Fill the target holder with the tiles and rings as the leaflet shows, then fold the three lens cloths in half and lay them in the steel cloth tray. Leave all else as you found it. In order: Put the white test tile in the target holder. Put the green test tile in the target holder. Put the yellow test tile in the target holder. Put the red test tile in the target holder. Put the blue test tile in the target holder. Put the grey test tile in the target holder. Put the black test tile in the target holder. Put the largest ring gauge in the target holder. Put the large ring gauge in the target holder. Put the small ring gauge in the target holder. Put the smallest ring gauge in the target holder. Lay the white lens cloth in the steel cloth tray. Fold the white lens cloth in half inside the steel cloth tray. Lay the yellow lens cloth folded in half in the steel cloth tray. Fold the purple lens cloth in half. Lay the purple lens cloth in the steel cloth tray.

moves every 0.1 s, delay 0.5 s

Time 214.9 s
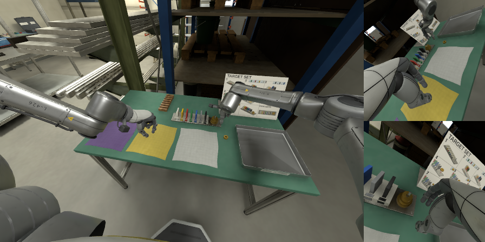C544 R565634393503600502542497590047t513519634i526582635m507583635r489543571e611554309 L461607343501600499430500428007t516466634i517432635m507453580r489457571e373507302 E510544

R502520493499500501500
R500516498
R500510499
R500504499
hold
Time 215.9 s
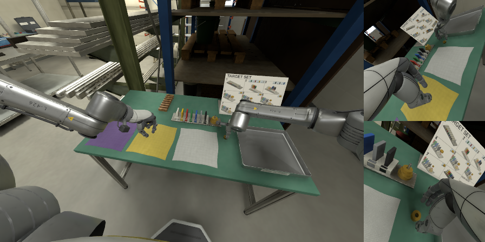C544 R571646374500600501542499591047t513519634i526582635m507583635r489543571e622558301 L462607343501600499430500428007t516466634i517432635m507453580r489457571e373507302 E510544

R500510498i501500500m500499500
R500509498t500506499i500497500m500496499r500500499
R500507499t500501500i500499500m500499500r500499500
R500503499t500503500i500498500m500498500
R500501499t500498500m500501500r500500501
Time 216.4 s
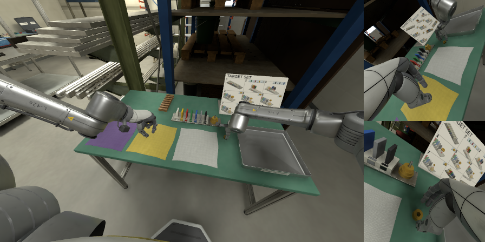C544 R571650375501600501542499591041t514523634i525580635m507580635r489543571e621560301 L462607343501600499430500428007t516466634i517432635m507453580r489457571e373507302 E510544

Rt500499500
hold
hold
hold
hold
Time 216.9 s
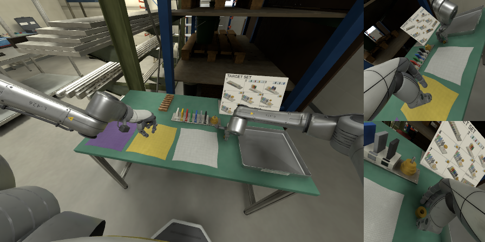C544 R571653374500600501542499591037t514525634i526578635m507578635r489543571e620562301 L462607343501600499430500428007t516466634i517432635m507453580r489457571e373507302 E510544

R500500499
hold
hold
R501500499
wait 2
Rt500502500i500497500m500497500
Rt501504500i500495500m500496500
Rm500496500
Ri500495500m500496500
Rt501504500i500495500m500496500
Ri500495500m500496500
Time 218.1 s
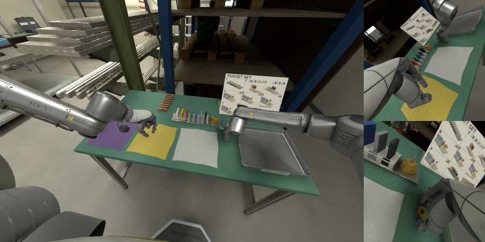C544 R571653375500600501543499591039t514524634i526578635m507578635r489543572e620563301 L462607343501600499430500428007t516466634i517432635m507453580r489457571e374507302 E510544

Rt501504500i500495500m500496500
Rt501505500i500495500m500496500
Rt501506500i500495500m500496500
Ri500501500m500496500
Rt501508500m500496501
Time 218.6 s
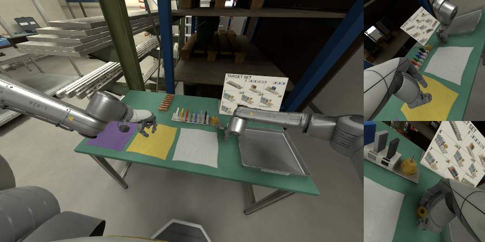C544 R571653374500600501542499591030t514525634i526570635m507572635r489543572e620563301 L462607343501600499430500428007t516466634i517432635m507453580r489457571e374507302 E510544

Rt501503499m500495500
Rt501508498i499496499m500499499
Rt501513496i499492498m500497497r500500497
R500500499t502520495i499490497m500495496
Rt502519495i499492498m500493497r500500497
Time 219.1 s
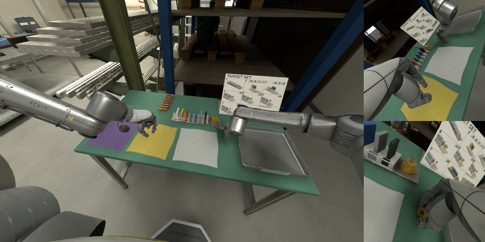C544 R571653374500600501542499591024t515527635i526567636m507566635r489543572e620563302 L462607343501600500430500428007t516466634i517432635m507453580r489457571e374507303 E510544

Rt501518496r500500497
Rt501517496r500500497
Rt501517495r500500497
Rt501517495r500501497
Rt501517496i498491497r500501497
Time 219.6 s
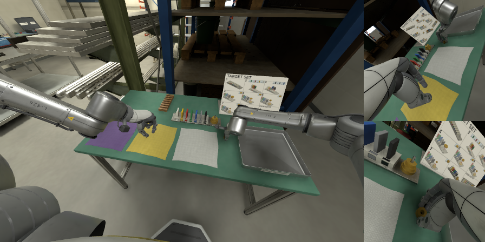C544 R571653374500600501542499591020t515529634i526565635m507565634r489543569e620563301 L462607343501600499430500428007t516466634i517432635m507453580r489457571e373507302 E510544

Rt501516496r500501497
Rt501516496r500501497
Rt501516496
R500498499t501517496r500501498
R500495499t501517496r500502499
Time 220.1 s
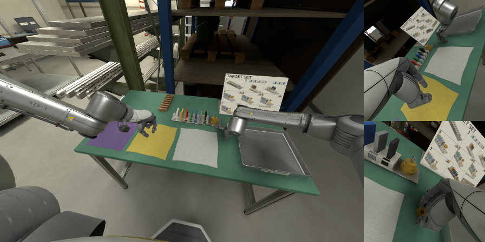C544 R571653374500600501542499591020t515530634i526565636m507565635r489544564e620563301 L462607343501600499430500428007t516466634i517432635m507453580r489457571e373507302 E510544

R501491500t501517496
R500488500t501516495
R499485501t501516495
R498485504t501516495
R497486509t501516496
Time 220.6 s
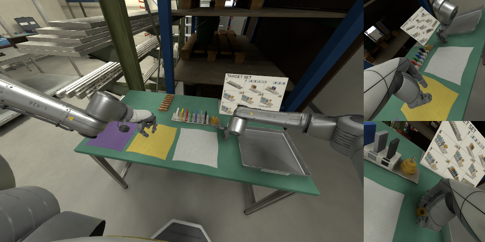C544 R571653374500600501542499591020t515529634i526565635m507565635r489545561e620562301 L462607343501600499430500428007t516466634i517432635m507453580r489457571e373507302 E510544

R495487513t501516496
R495488514t501516496
R495489514t501516496
R495489514t501516496
R494489515t501516496
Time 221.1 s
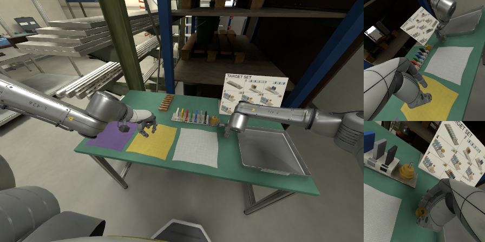C544 R570647376500600501543499590020t515529634i526565635m507565635r489547560e620558302 L462607343501600499430500428007t516466634i517432635m507453580r489457571e373507302 E510544

R495489515t501516496
R495489514t501516496
R495489514t501516496
R495489514t501516496
R495490515t501516496
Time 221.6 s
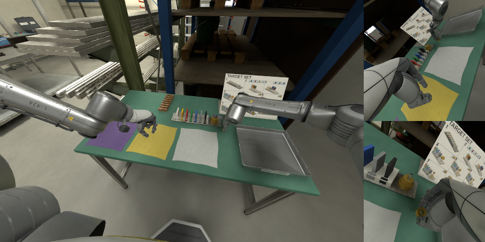C544 R567641384501600501542499591020t515529634i526565635m507565635r489547560e615556306 L462607343501600499430500428007t516466634i517432635m507453580r489457571e373507302 E510544

R495492516t501516496
R495493516t501516496
R494494516t501516496
R495496517501501500500t501516496
R495498517t501516496
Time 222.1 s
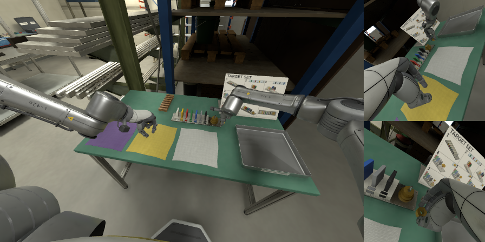C544 R564636393500600501542499591020t515529634i526565635m507565635r489547560e610555310 L462607343501600499430500428007t516466634i517432635m507453580r489457571e373507302 E510544

R495498517t501516496
R495499516t501516496
R495499514t501516496
R497500511t501516496
R498503507t501516496
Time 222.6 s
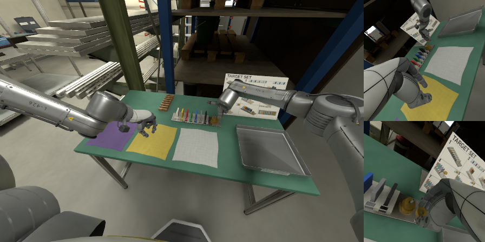C544 R561633403501600501543499590020t515529634i526565635m507565635r489547560e602555314 L462607343501600499430500428007t516466634i517432635m507453580r489457571e373507302 E510544

R499504503t501516496
R500503500t501516496
R501502499t501516496
Rt501516496
Rt500516496
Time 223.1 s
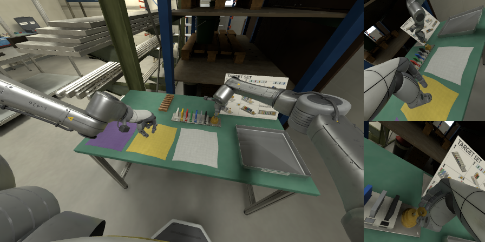C544 R559634411501600501543499590020t515529634i526565635m507565635r489547560e595558317 L462607343501600499430500428007t516466634i517432635m507453580r489457571e374507302 E510544

Rt500516496
Rt500516496
R501499498501500500500t500516496
R501501497502499500500t500516496
R502502497t500516496
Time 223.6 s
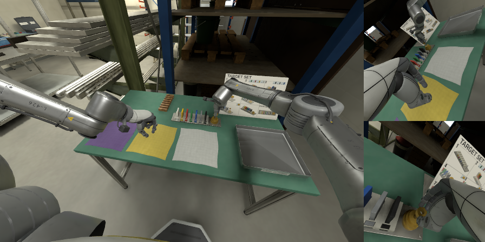C544 R558635411501600501543499590020t515529634i526565635m507565635r489547560e594558318 L462607343501600499430500428007t516466634i517432635m507453580r489457571e373507302 E510544

R502502498t500516496
R500502498t500516496
R500503498t500516496
R501503499t500516496
R501502499t500516496
R501502498t500516496
R501502498t500516496
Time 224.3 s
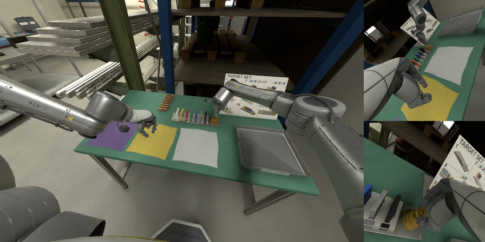C544 R558637411501600503542497590020t515529634i526565635m507565635r489547560e595559317 L462607343501600499430500428007t516466634i517432635m507453580r489457571e373507302 E510544

R500502499t500516496
R500503499t500516496i498490497
R501505499t500516496
R501505499t500516496
R500504498t500516496
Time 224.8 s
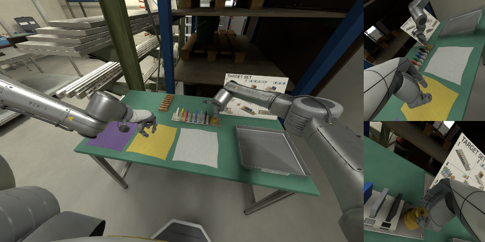C544 R559639411501600503542497590020t515529634i526565635m507565635r489547560e595560317 L462607343501600499430500428007t516466634i517432635m507453580r489457571e373507302 E510544

R500502498t500516496
R501502498t500516496
R501502498t500516496
Rt500516496
Rt500516496
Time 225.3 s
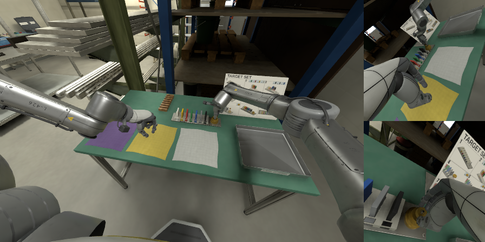C544 R559641411501600503542497590020t515529634i526565636m507565635r489547560e594562317 L462607343501600499430500428007t516466634i517432635m507453580r489457571e373507302 E510544

Rt500516496
Rt500516496
Rt500516496
Rt500508499i499495499m500497499
Rt500499500i500499500m500499500
Ri500501500m500501500
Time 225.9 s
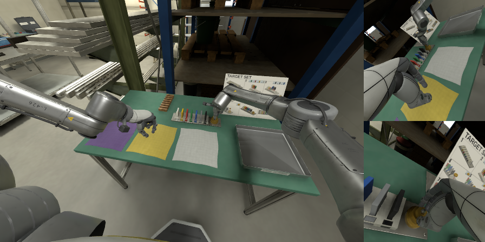C544 R559642411501600503542497590021t515528635i526565636m507566635r489547560e594562317 L462607343501600499430500428007t516466634i517432635m507453580r489457571e373507302 E510544

R500501499
Rt500500499i500501500m500501500
Ri500502500m500502500
Rt499496500i500505500m500507501
Rt499492500i500511500m500514501r500498505
Ri500511499m500517500
Rt499497500i500508500m500511500r500499506
Rt500501500i500503500m500502500r500499506
Rt500503500m500497500r500499505
R501497498r500498504
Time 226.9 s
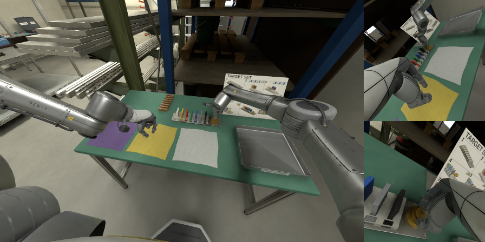C544 R558643411501600503542497591028t514525634i526569636m507569635r489547560e593563318 L462607343501600499430500428007t516466634i517432635m507453580r489457571e374507302 E510544

R501495498m500498500r500499502
R501491499
R501486499
R500483499
R500482498
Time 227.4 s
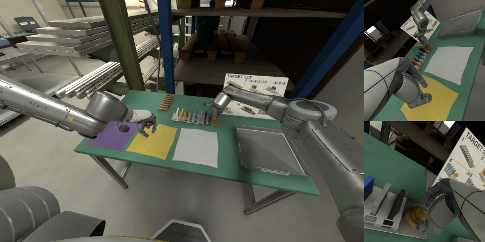C544 R558643411501600503542497590042t514521634i526579636m507580635r489544570e594562317 L462607343501600499430500428007t516466634i517432635m507453580r489457571e373507302 E510544

R501485498
R501490498
R501494499
hold
hold
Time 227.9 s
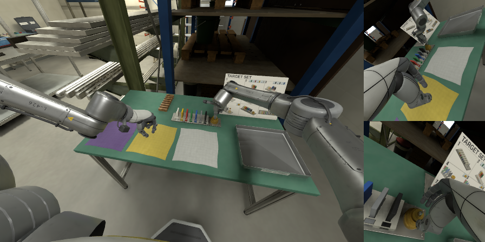C544 R558638411501600503542497591041t514522634i526579636m507579635r489543571e595560317 L462607343501600499430500428007t516466634i517432635m507453580r489457571e373507302 E510544

hold
Lt500502500i499498501m500500501
Lt498511502i500487503m499499510
Lt496526502i501475502m498485536
Lt494535500i505467500m496456551
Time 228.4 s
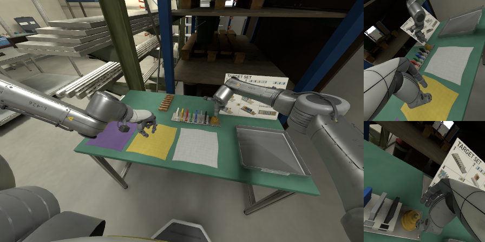C544 R559633411501600503542497590041t514522634i526579636m507579635r489543571e596557317 L462607343501600499430500428007t516466634i517432635m507453580r489457571e373507302 E510544

Lt495533497i508469497m498441542
Lm502450519
Li505491498m503475502
Li502497499m502490499
Lt500501500
R500499497t499496500i500504500m500504500 L502500499t501495500i500503500m500505500
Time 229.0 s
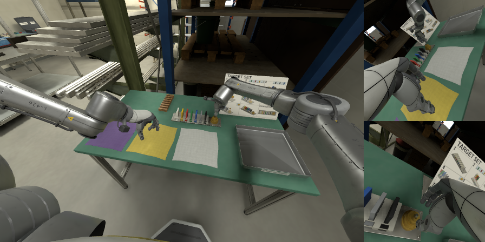C544 R559633411501600503542497590041t514522634i526579636m507579635r489543571e596557317 L462607343501600499430500428078t510500635i521397637m504415632r489457571e373507302 E510544

R500499493t499494500i500507500m500507500 L505501501500498500500t501492500i500505500m500510500
R499498487500498501500i500506500m500506500 L509505504500496500500t502489501i500507500m500512501e505509514
R498498480500497501500 L514509507500494500500i500505499m500511501e509516521
R497498474500497500500 L519512509501493500500i500503498m500511500e514520528
R496497470499497500500 L522513511501491500500t500498498i500504498m500511499e521519532
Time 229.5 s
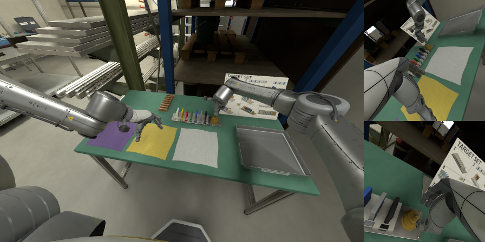C544 R558633411501600503542497590042t514522634i526580636m507580635r489543571e596557317 L462607343501600499430500428103t509509633i525391636m506389635r489457571e374507302 E510544

R495496467499496500500 L524515512501490500500t501495499i500507499m500506499e527517534
R494497466498496500500 L524515512500490500500t501492500i500509500m500505500e529516532
R495497466498496500500 L524515513501490500500t502490500m500504500e531515530
R495497466498496500500 L524515513501490500500t501495500i500506500
R495498466499496500500 L524515513501490500500t501496500i500505500
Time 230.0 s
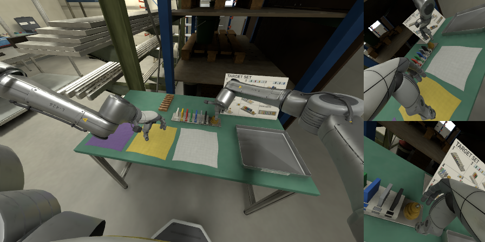C544 R557633400500600503538497592053t513516634i526585636m507586635r489543571e604554314 L469613347500600499439500421077t511498634i525401636m506408635r489457571e380515314 E510544

R494497466499495500500 L524516513501490500500t500501500i501500500m501500500
R494499466498496500500 L523517512501490500500t500495500i500501500m500502500r500500499
R494503467498496501500 L521519511501490500500t500499500i500501500m500500501r500500501
R494509469499496500500 L518522509501491500500i500501500r500500501
R495515471499496500500 L515525508501492500500t500493500i500505500m500503500r500500499e527522515
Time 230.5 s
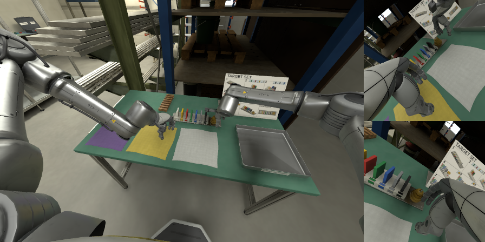C544 R554631384500600502532498595053t513516634i526586636m507586635r489543571e611551309 L481620354500600499453499411059t512488634i525411635m506414635r489457571e392520326 E510544

R495520474499496500500e505515495 L512527507501493500500t500499500i500501500m500500499r500500499e525523512
R495523477499496500500 L510528506501494500500t500499500i500501500m500499500e521524510
R495525479499497500500 L508528504500494500500r500500501
R496522482500498500500 L507525504500495500500
R497521486500498500500 L505523503501496500500
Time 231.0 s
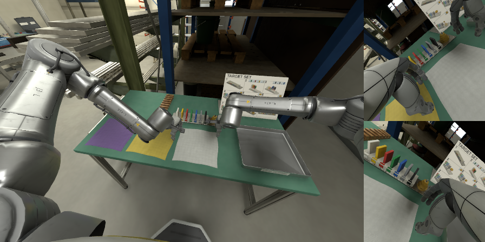C544 R550634367500600502524498597053t513516634i526586636m507586635r489543571e617550305 L492631361500600500470500405056t513486634i525413635m507414636r489457572e408530338 E510544

R498518492 L503518501
R499513496 L501513499
R499508498 L500508499
R500504499 L500504499
hold
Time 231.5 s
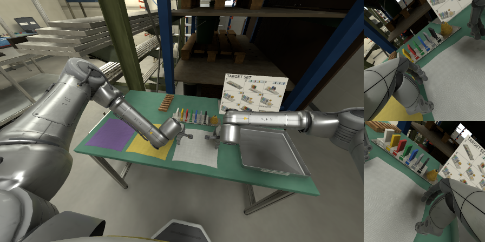C544 R548648356500600501518500598053t513516634i526586636m507586635r489543571e618560303 L497648364500600500481500402053t513484634i525414635m507414636r489457572e420545343 E510544

hold
L499499499
hold
hold
hold
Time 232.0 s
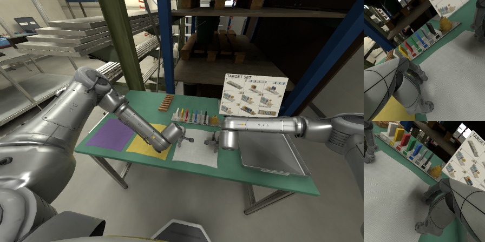C544 R548653355500600500518500598053t513516634i526586636m507586635r489543571e618563303 L498652365500600500482500402053t513484634i525414635m507414636r489456572e421550343 E510544

R500501499 L500501499
R500502499 L500502499
R499502499 L500502499
R499502499 L500502499
R500502499 L500502499
R500502499 L500502499
L500503499
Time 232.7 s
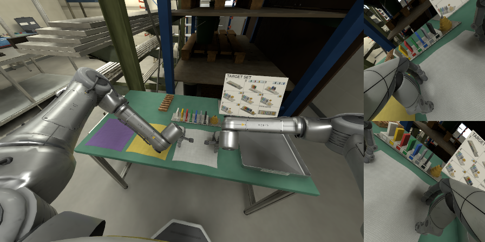C544 R548653355500600500518500598053t513516634i526586636m507586635r489543571e618563303 L497653365500600500482500402053t513484634i525414635m507414636r489457572e421550343 E510544

hold
hold
Rt501505500i500496500m500497500 Lt501496500i500503500m500503500
Rt501506500i500495500m500496500 Lt501495500i500505500m500505500
Ri500495500
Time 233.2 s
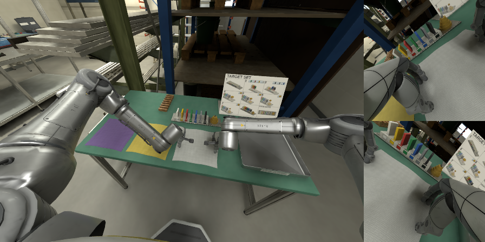C544 R548654356500600501518499598053t513516634i526585636m507586635r489543571e618564303 L498654365500600501482501402053t513484634i525414635m506414635r489457572e421551343 E510544

Rt500501500i500494500m500496500 Li500505500
R500501499i500494500m500496501 L499502498t501495500i500505500m501500500
Ri500494500m500496501 Li500505500
Ri500493500m500495500 Lt500500499i500505500m500499500
Ri500493500m500494500 Li500506500
Ri500493500 Lt500501500i500507500
R500502497i500493500m500499500 L499503498499500500500t500494500i500504499m500502500
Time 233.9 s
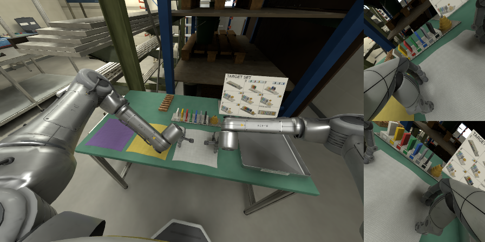C544 R548654356500600501518499598049t513516634i526581636m507582635r489543571e618564303 L498654365500600501482501402049t513483634i526420636m507416635r489456572e421551343 E510544

Ri500493499 Lt501483498i499509498m500508499r500500497
R500503497i500493499 Lt500499500i500503499m500501500r500500499
Ri499493500 L500502497t500501501i500501500m500503500
Ri499495500m500499500 Lt500502501m500504500r500500502
R500502498i500495500
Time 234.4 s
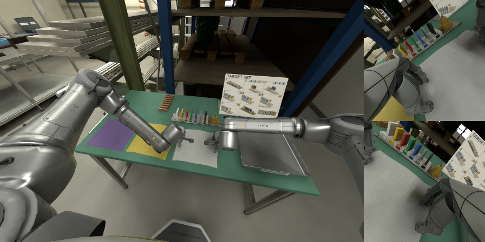C544 R548654356500600501518499598042t513517634i526570636m507580636r489543571e618564303 L498653365500600501482501402047t513482634i526422636m507416635r489457572e421551343 E510544

Ri500493499 L499503498t501497500
Ri500493499 Lt501496500m500504500
Rt501513499i498493498m500495499r500500499 Lm500504500
R499503498t502524495i497489495m500489497r500500497 Lm500504500
Rt503532492i496484493m499485495 L500502499t501496500m500504500
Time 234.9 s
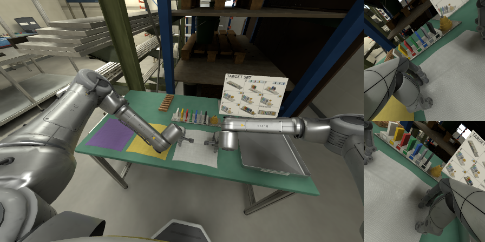C544 R548654356500600501518499598039t513517634i526564636m507581636r489543571e618564303 L498654365500600501482501402037t514475634i526423636m507421635r489457571e421551343 E510544

Rt502526492i497485494m499487496r500500497 Lt501495500m500504500
R500501499t500516495i498491497m500491498r500500497 Lm500504500
R500501499t501516495i498489497r500500497 L500503498t501494500m500504500
R500502499t501518494i497488497m500496500r500500497 Lt501494500m500505500
Rt501519493i497487495m500496499r500501497 Lt500498500m500505500
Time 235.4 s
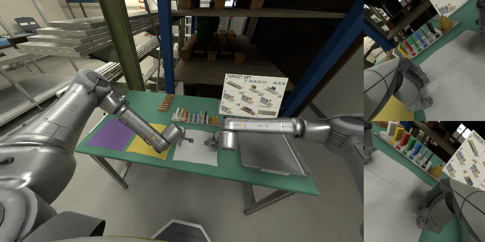C544 R548654356500600501518499598008t517537631i524552632m507571633r489543569e618564303 L498654365500600500482500402034t514474634i526422636m507426635r489456572e421551343 E510544

Rt502522492i496487494m500495499r500501497 Lm500505500
Rt502523492m500495500r500501497 L500503500m500505500
Rt502523492m500496500r500501498 Lt500499499m500506500
Rt502523492r500501498 Lt501494499i500502500m500502500
Rt502523491m500497499r500502499 L499503498t502484496i499507498m500506497r500500498
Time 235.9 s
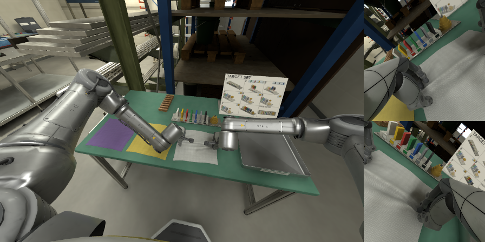C544 R548654356499600501518499598002t517537632i523551634m506560631r489544564e618564304 L498654365500600500482500402029t515472635i526423636m507432635r489456572e421551344 E510544

Rt502523491m499496499 Lt502475493i498512497m499510495r500500497
R501502499t502523491 Lt503473490i498514496m499513493r500500497
Rt502523491 L499502499t501482493m499509496r500500497
Rt502524491 Lt500490496i500507498m500506498r500500497
Rt502524491 L499502499t499493498i500507499r500500497
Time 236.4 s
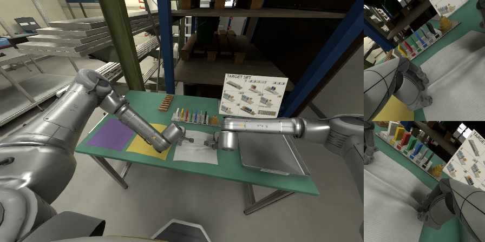C544 R548654356499600501518500598000t517539633i523552635m507557631r489546561e618564303 L498654365500600500482500402021t516468634i526425635m507435635r489456571e421551343 E510544

Rt502523491m500496498 Lt499492497i499508498m500504499r500500497
Rt502523490 Lt500491496i499509498m500504499r500499497
Rt502523490 L500503499t500490496i499510498m500504500r500499497
Rt502523490 Lt500490496m500504499r500499497
Rt502523490 Lt500489495i499511497m499504499
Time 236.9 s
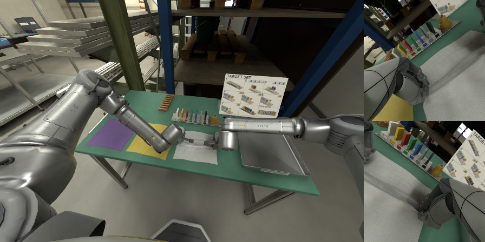C544 R548654356499600501518500598000t517539633i523552635m506556632r489547560e618564303 L498654365500600500482500402000t519448628i525434633m506447630r489456567e421552343 E510544

Rt502523491 L500503498t500488495m499504499r500499498
Rt502523491 Lt500487494m499504498
Rt502523490 L500502498t500487494i498511496r500498499
Rt502524490 Lt500487494i498512496m500503498
Rt502524490 Lt500488494
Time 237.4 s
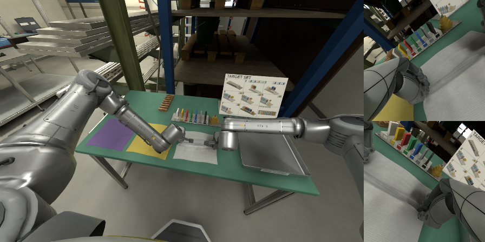C544 R548654356499600501518500598000t517540633i523553635m506556632r489547560e618564304 L498654365500600501482501402000t519448629i525435634m506451630r489455562e421552343 E510544

Rt502524490 Lt500488494
Rt502524490 L500503499t500487494
Rt502524490 Lt500487494
Rt502524490 Lt500487494
Rt502523490 L500502499t500487494m500502499
Rt502523490 Lt500487494
Rt502524490 Lt500487494i498513496
Rt502524490 Lt500487494
Rt502524490 Lt500487493m500503499
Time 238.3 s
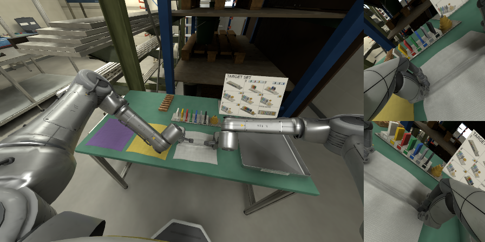C544 R548654356499600501518500598000t517540633i523553635m506556632r489547560e618564304 L497654365500600500482500402000t519447630i525435635m505454629r489453560e421552343 E510544

Rt502523490 Lt500487493
Rt502523490 Lt500486493
Rt502524490 Lt501486493i498514496
Rt502524490 Lt501486493
Rt502524490 Lt501486493
R501502500t502523490 Lt501485493i498514495m500503499
R501501500t502523490 L500501498t501485493
R501498499t502524490 L500499498t501485493
R501494499t502524490 L500495499t501486493
R500491499t502523490 L500492499t500488494m500502499
R500489499t502524490 L500490499t500489494i498513495
R500489499t502524490 L500489499t500489494
R499490499t502524490 L500489499t500489494
R499492499t502523490 L500491499t500489494
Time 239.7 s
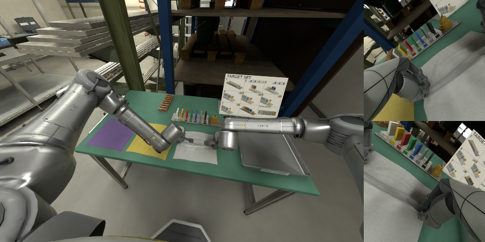C544 R548653355500600500518500598000t517540633i523553635m506556632r489547560e618563303 L497653365500600500482500402000t520443629i526437635m505457629r489453560e420551343 E510544

R500494499t502523490 L500494499t500489494
R500496499t502523490 Lt500489494
Rt502524490 L500498499t500489494
Rt502524490 Lt500489494
Rt502523490 Lt500489494
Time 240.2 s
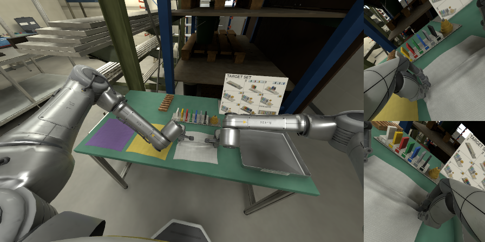C544 R548648355500600501518500598000t517540633i523553635m506556632r489547560e619560303 L497648365500600500482500402000t520442628i527437635m505458629r489453560e419547343 E510544

Rt502523490 Lt500489494
R500498499t502523490 L499499499t500489494
R500497499t502524490 L499497499t500489494
R500494499t502524490 L500493499t500489494
R500490499t502523490 L500490499t500489494e503491500
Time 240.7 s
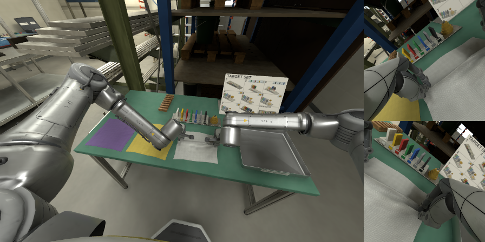C544 R548647355500600500518500598000t517540633i523553635m506556632r489547560e619560303 L498647365500600500482500402000t520442628i527437635m505458629r489453560e419546343 E510544

R500487499t502523490 L500487499t500489494
R499487499t502523490 L500486499t500489494
R499486499t502524490 L500486499t500489494
R499486499t502524490 L500487499t500489494
R500489499t502523490 L500489499t500489494
R500492499t502523490 L499492499t500489494
